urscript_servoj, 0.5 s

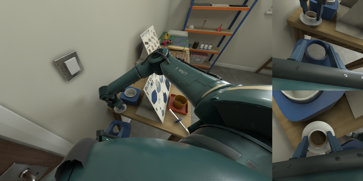R joints 87 12 -121 84 -104 73 -39, 480 -101 892, 15 -30 -94, -89 -46 1, 50. L joints -8 22 -49 117 -11 -35 21, 340 -31 892, 66 -59 -46, -66 -75 1, 57. Torso joints 499. Base. Head -27 46. Camera 101 -37 1428, 62 -32 -72, -45 -89 0
servoj([1.5132, 0.2111, -2.1118, 1.4730, -1.8215, 1.2771, -0.6730]) # right
rq_move(140) # right
servoj([-0.1478, 0.3807, -0.8623, 2.0487, -0.1913, -0.6051, 0.3735]) # left
rq_move(122) # left
set_torso([0.499])
set_base([0.000, 0.000, 0.0000])
set_head([-0.4710, 0.8021])

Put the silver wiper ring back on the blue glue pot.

servoj([1.6919, 0.3461, -2.0755, 1.5826, -1.7124, 1.3472, -0.7848]) # right
rq_move(163) # right
servoj([-0.1463, 0.3806, -0.8630, 2.0531, -0.1900, -0.6106, 0.3727]) # left
rq_move(145) # left
set_torso([0.497])
set_head([-0.4689, 0.8013])
